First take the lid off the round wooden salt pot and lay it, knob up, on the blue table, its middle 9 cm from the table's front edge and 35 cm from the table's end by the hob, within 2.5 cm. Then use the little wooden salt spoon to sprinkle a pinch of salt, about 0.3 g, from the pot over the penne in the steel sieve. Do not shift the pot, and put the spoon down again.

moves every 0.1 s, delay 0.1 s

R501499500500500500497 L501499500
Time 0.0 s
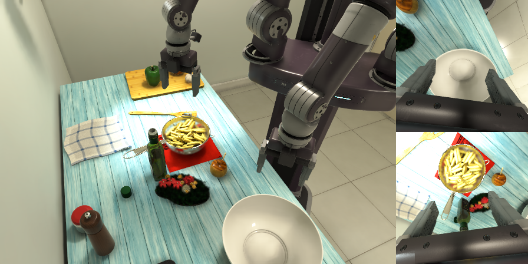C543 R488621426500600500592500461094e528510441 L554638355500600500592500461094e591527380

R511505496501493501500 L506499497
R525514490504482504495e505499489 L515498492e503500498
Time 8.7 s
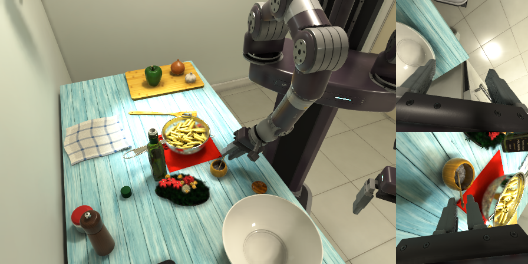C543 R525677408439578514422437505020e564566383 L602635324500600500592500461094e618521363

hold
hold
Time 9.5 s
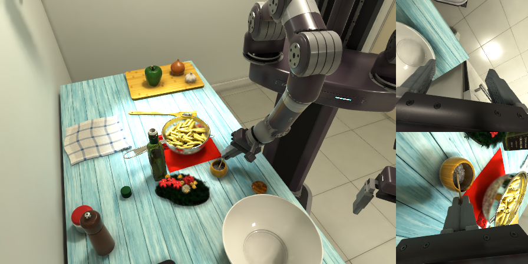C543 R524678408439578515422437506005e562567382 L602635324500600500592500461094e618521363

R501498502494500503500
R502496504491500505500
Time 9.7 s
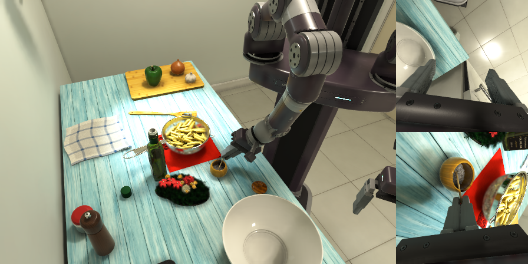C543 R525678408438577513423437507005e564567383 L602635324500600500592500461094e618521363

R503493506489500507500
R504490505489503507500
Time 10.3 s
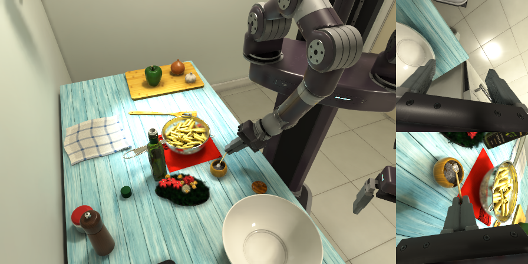C543 R528672409429570506434431529005e576565387 L602635324500600500592500461094e618521363

hold
hold
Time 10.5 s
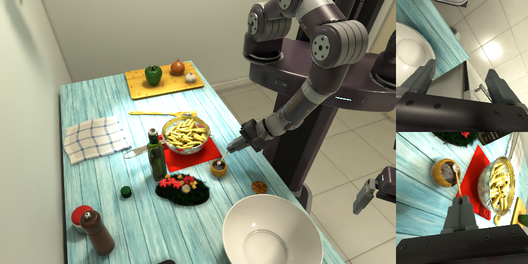C543 R529670409430570510436431533005e576563387 L602635324500600500592500461094e618521363

hold
hold
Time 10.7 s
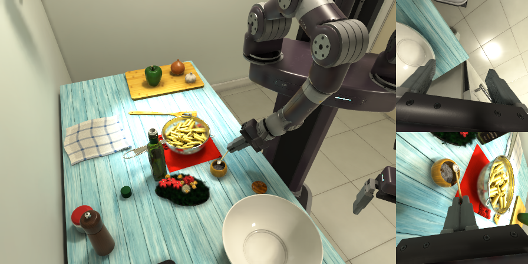C543 R529670409429570510436431533005e576563387 L602635324500600500592500461094e618521363

hold
hold
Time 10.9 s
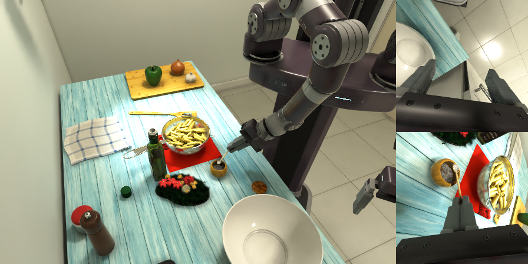C543 R529670409429570510436431533005e576563387 L602635324500600500592500461094e618521363

R501486500500505500500
R500473501499509499500
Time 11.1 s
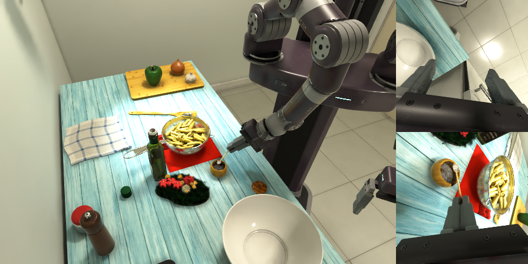C543 R529669409429570511436430533005e575561387 L602635324500600500592500461094e618521363

R494470509499513499500
R486474518499516499500
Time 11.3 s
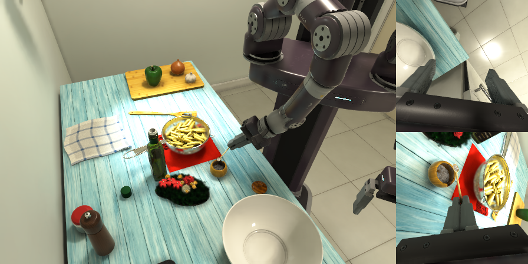C543 R529663410432571516438432539005e571553387 L602635324500600500592500461094e618521363

R479484524499518500500
R476494528499519500500
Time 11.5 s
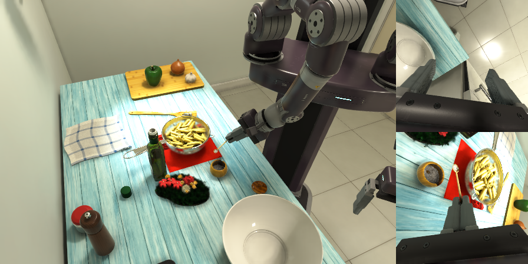C543 R525658414435572523443433547005e563549387 L602635324500600500592500460094e618521363

R475498529498518499500
R476499527496519499500
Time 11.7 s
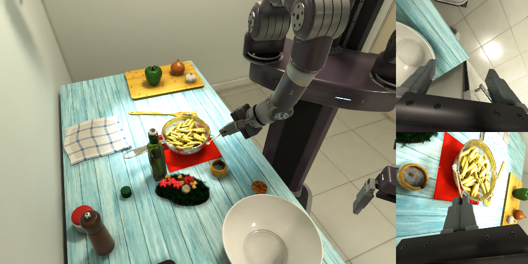C543 R520658420439572532450433555005e553548388 L602635324500600500592500460094e618521363

R480501519487528500500
R485504508476537502500
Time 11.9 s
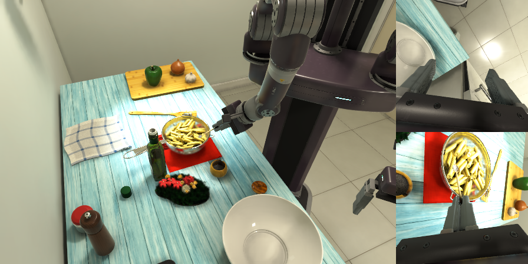C543 R515658425445575538459437566005e542546391 L602635324500600500592500461094e618521363

R490503497470542503500e461480529
R492500489468545503500
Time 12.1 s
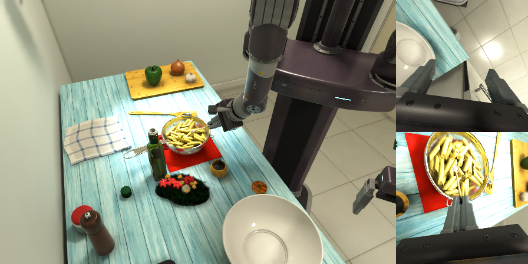C543 R512659426455582537483452586005e533542397 L602635324500600500592500460094e618521363

R490499485470546504500
R487498485474546506500
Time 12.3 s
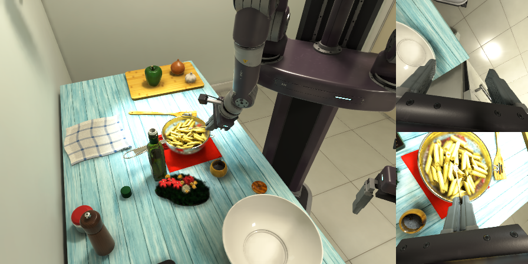C543 R510659423465589530515474595005e528538405 L602635324500600500592500460094e618521363

R485498487478543508500
R484498489482540512500
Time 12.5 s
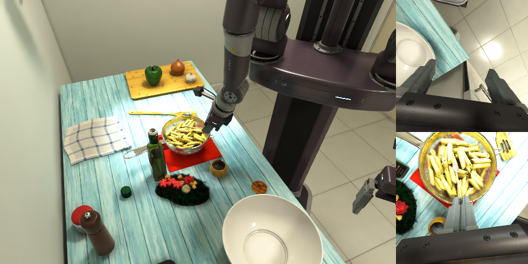C543 R507659420470592524548493587005e526537410 L602635324500600500592500461094e618521363

R482499492485538516500
R481500495486536520500
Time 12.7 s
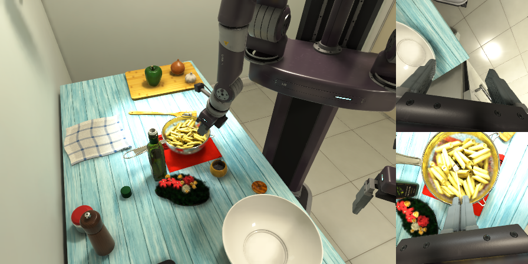C543 R503659417468592522571509569005e527538413 L602635324500600500592500461094e618521363

R480499498485535525500
R480497502483533529500
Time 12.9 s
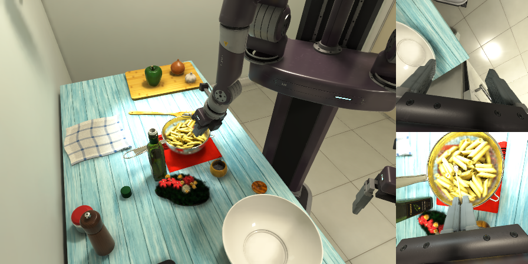C543 R498659416459589522584528546005e530541415 L602635324500600500592500461094e618521363

R481495504481531530500
R483492505479528530500
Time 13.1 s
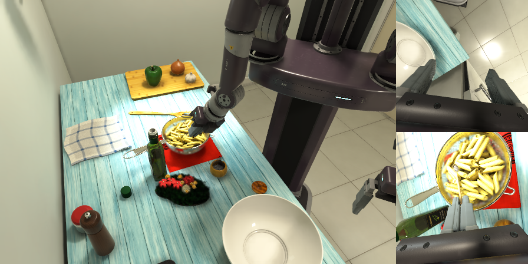C543 R494658417446581522584551520005e534546418 L602635324500600500592500461094e618521363

R487490505478525525500e495507476 Le501502502
R490490504480520517500e489499475
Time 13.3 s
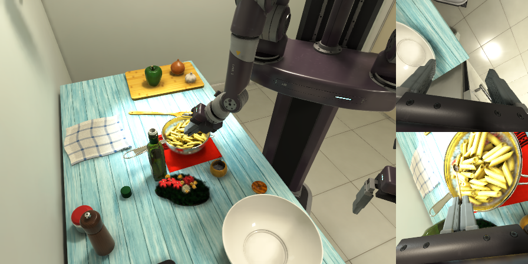C543 R490657418434572522573569494005e534547414 L602634324500600500592500461094e618521363

R494494502487511509500e495499491
hold
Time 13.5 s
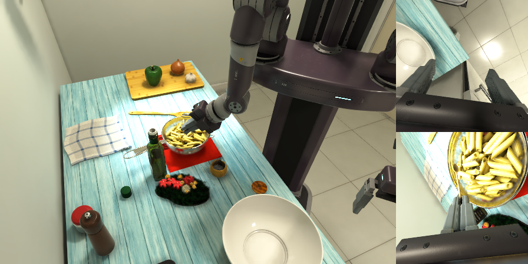C543 R488655418430568521563573475005e533547412 L602635324500600500592500461094e618521363

hold
R501499502500500500500
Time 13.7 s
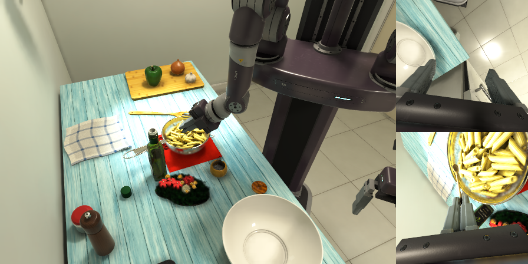C543 R488654418429567521562574473005e533547412 L602635324500600500592500460094e618521363

hold
hold
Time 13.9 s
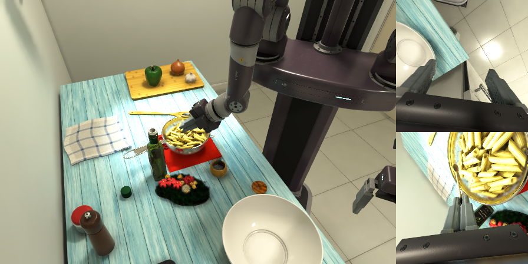C543 R488654419429567521562574472005e533547412 L602634324500600500592500461094e618521363

hold
hold
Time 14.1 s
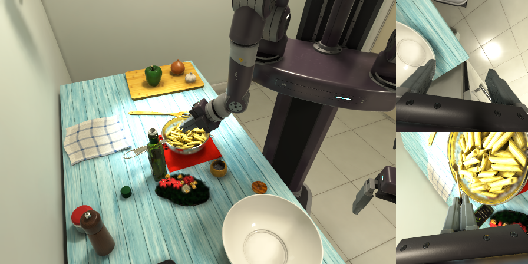C543 R488654419429567521562574472005e533547412 L602635324500600500592500461094e618521363

R501499501
hold
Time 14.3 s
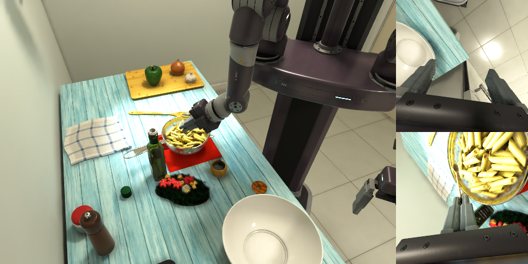C543 R488654419429567521562574473005e533547412 L602635324500600500592500461094e618521363

hold
hold
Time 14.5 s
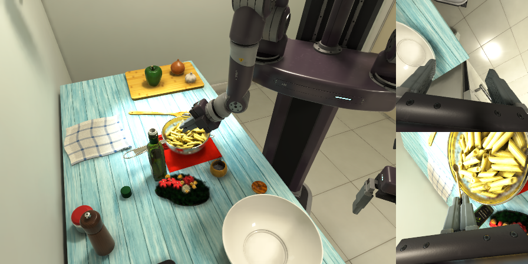C543 R488654419429567521562574473005e533547412 L602635324500600500592500461094e618521363

hold
hold
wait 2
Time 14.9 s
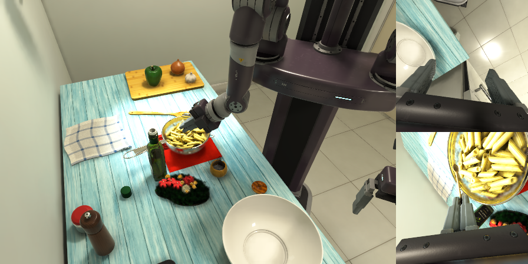C543 R488654419429567521562574473005e533547412 L602635324500600500592500461094e618521363

R514503488507488500500
R529507474514475499500
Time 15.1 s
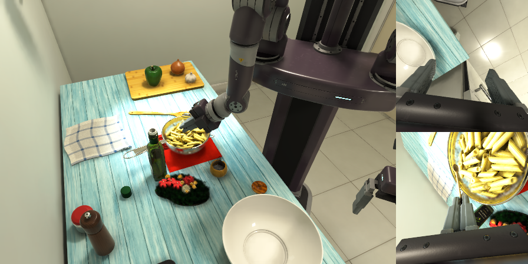C543 R490655417428567519564574480005e535548410 L602634324500600500592500461094e618521363

R541509464520464499500
R548511460524456498500
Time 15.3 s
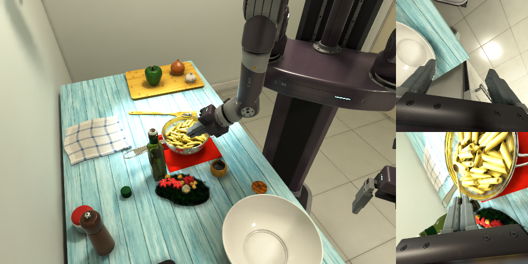C543 R499657409425565510566575507005e543551405 L602635324500600500592500461094e618521363

R551511462526452498500
R549511466527452498500
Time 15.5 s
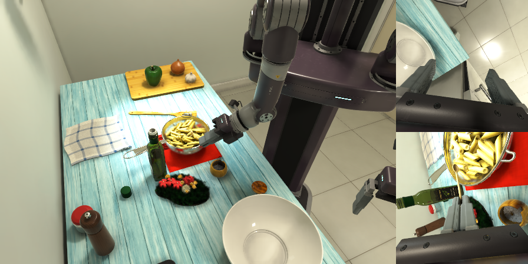C543 R510659400424565496557569544005e554553401 L602635324500600500592500461094e618521363

R545509470527452497500
R541507473527452497500
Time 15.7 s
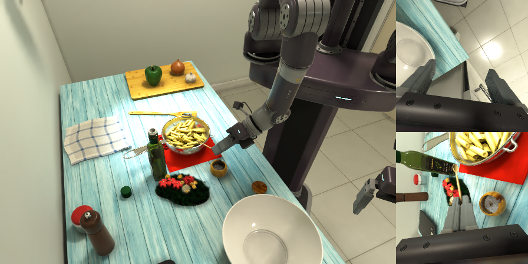C543 R519661394429568484537557574005e562554400 L602635324500600500592500461094e618521363

R537505476527451497500
R532507478526452497500
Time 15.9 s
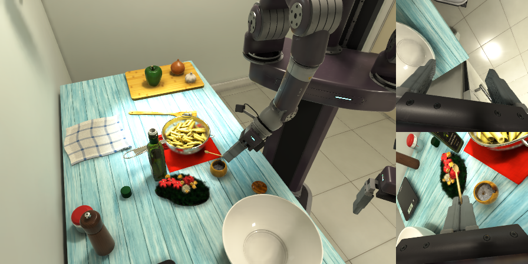C543 R527663388437574474508539592005e565552400 L602635324500600500592500461094e618521363

R523517484526452497500
R514529491526453498500
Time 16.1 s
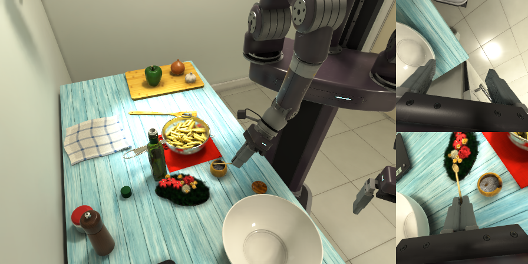C543 R533666384449580469475521595005e563551399 L602635324500600500592500461094e618521363

R506536498521461498500
R500537504515472498500
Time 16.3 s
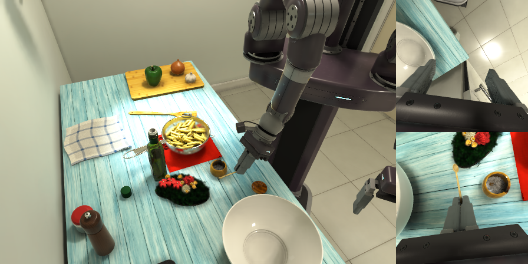C543 R534674383459586469448505585005e559556396 L602635324500600500592500461094e618521363

R498530506508485498500
R499521503
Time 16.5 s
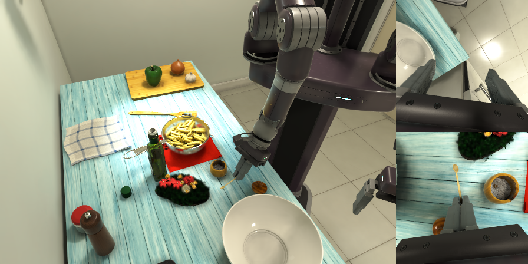C543 R534681384463588470438500578005e555562394 L602635324500600500592500461094e618521363

R500513502
R501507502
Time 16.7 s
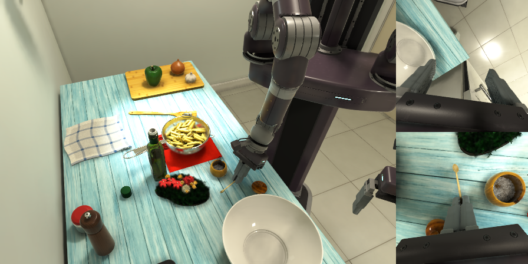C543 R534684384464588470437500578005e555565394 L602635324500600500592500461094e618521363

R500504501
hold
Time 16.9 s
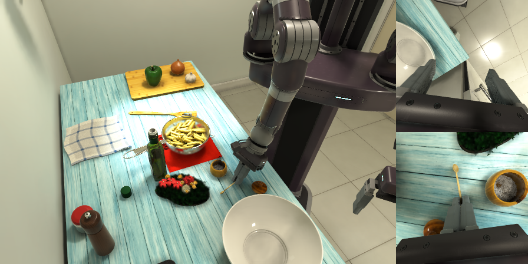C543 R534685385464588470437500578005e555566394 L602635324500600500592500461094e618521363

R500500500
hold
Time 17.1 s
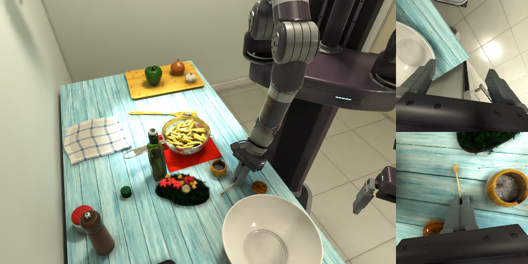C543 R534686384464588470437500578005e555566394 L602635324500600500592500461094e618521363

hold
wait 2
R500499501500500500513
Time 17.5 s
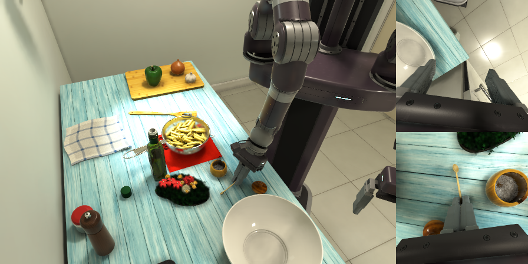C543 R534686384464588470437500578005e555566394 L602635324500600500592500461094e618521363

hold
hold
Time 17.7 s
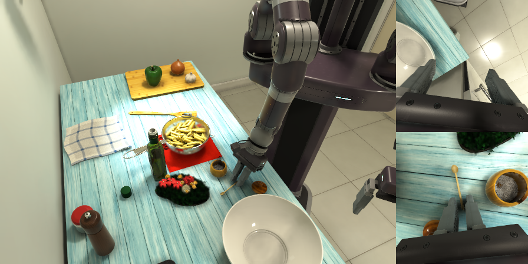C543 R534686384464588470437500578018e555566394 L602635324500600500592500461094e618521363

hold
R501493501
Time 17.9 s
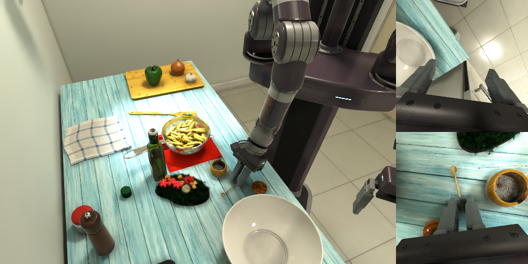C543 R534686384464588470437500578018e555566394 L602635324500600500592500461094e618521363

R501481502
R503469503500500500525
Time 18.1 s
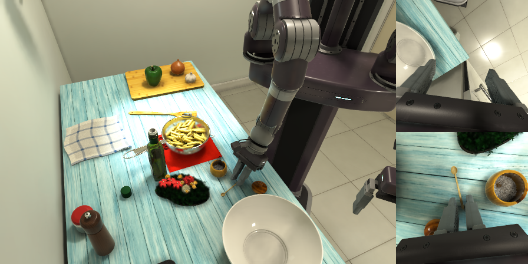C543 R534682385464588470437500578018e555563395 L602635324500600500592500461094e618521363

R504462504e505462505 Le500500501
R505459505500500501540
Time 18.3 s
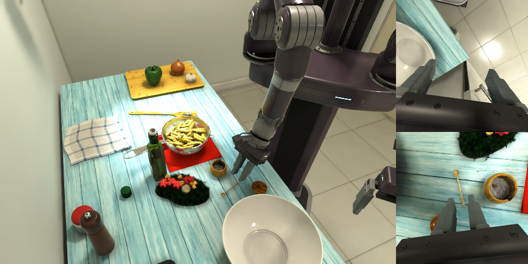C543 R535674385464588470437501578043e556554396 L602635324500600500592500461094e618521363

R507458506500500501526
R507463506500500500529
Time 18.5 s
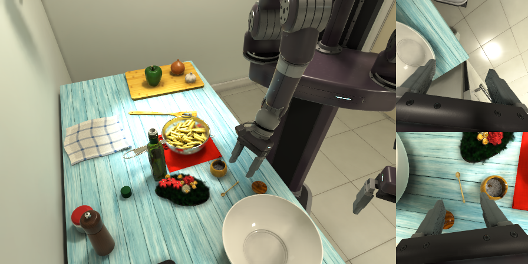C543 R536665387464588470437500578069e558545399 L602635324500600500592500461094e618521363

R506470506
R504480505
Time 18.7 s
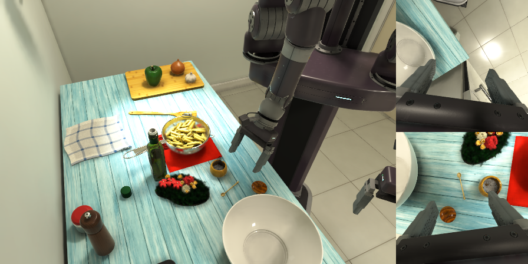C543 R538658388464588470437501577094e559538402 L602635324500600500592500461094e618521363

R502491503
hold
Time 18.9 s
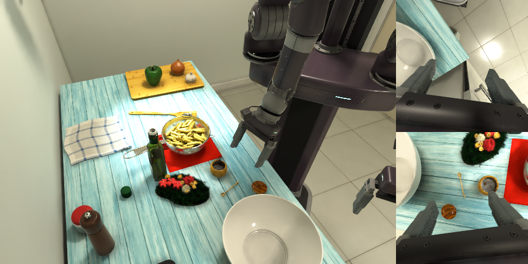C543 R538656388464588470437501578094e560536403 L602635324500600500592500461094e618521363

hold
R500499501
